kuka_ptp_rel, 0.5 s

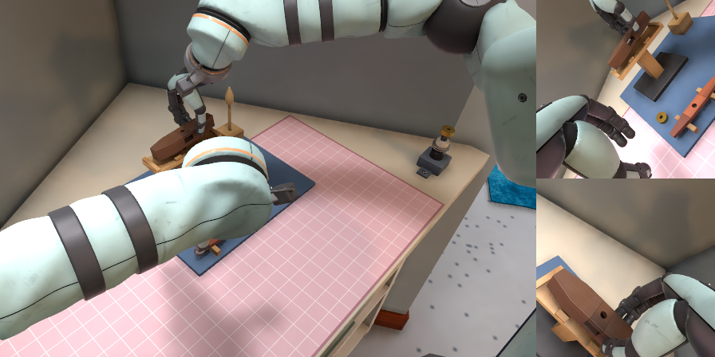R joints 126 35 -108 67 -97 68 -150, 660 -33 138, -15 -6 -99, 98 14 -16, 21, tips 13 21 105, 20 55 106, 6 55 105. L joints 102 59 -71 129 98 -109 128, 477 87 122, 0 0 -100, -100 1 0, 30, tips 13 -18 104, 18 -60 105, 4 -61 105. Torso joints 157. Camera 168 254 566, 52 -50 -69, -64 -77 7

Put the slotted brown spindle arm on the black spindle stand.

R: PTP_REL {A1 -1.41, A2 -0.02, A3 0.54, A4 -0.39, A5 0.33, A6 -1.12, A7 0.76}
R: GRIP(6.3)
L: GRIP(30.0)
